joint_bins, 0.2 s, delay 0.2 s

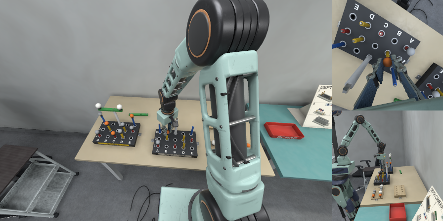R joints -18 30 6 120 -6 30 -16, 410 162 125, 0 0 -100, -70 72 0, 22. Torso joints 422. Base. Camera -1 140 758, 67 5 -74, 7 -100 0

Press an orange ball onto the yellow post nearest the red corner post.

128 129 128 128 128 127 128 0 128 128 128 128
